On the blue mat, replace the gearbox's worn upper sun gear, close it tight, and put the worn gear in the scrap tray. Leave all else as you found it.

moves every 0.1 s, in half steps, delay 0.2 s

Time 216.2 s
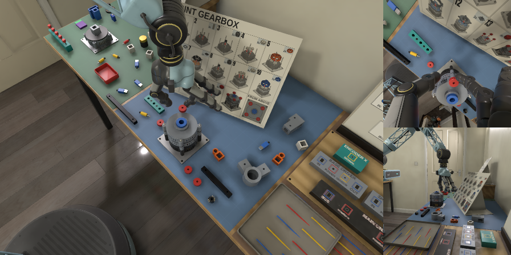C559 R486657366501600500600499496035t500473675i530622659m500531679r470624657e402511349

R532498468m500489498
R561502479m500483496
R540502509m500485496
R507500545m500498500
R508500555t500501499m500503501
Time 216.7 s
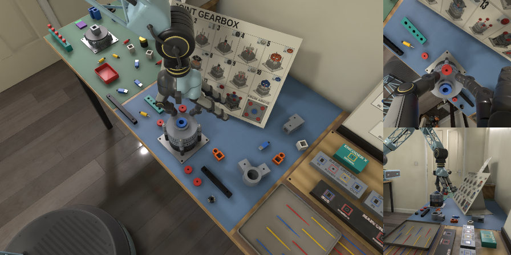C559 R493657358500600500600500497031t500472676i530622659m500526678r470624657e408511346

R509502546t500504499
R468500527t500506498e470496514
R439498504t500506498
R458498476t500502499m500501500
R493500455
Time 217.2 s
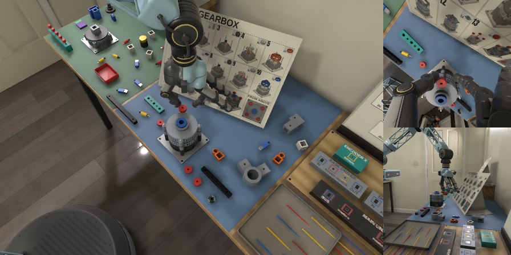C559 R494658367500600500600500496032t500469677i530622659m500525678r470624657e406514350

R492502445t500499501m500497499
R493500455m500493499
R534500469m500489498
R563502478m500483496
R540502509m500483496
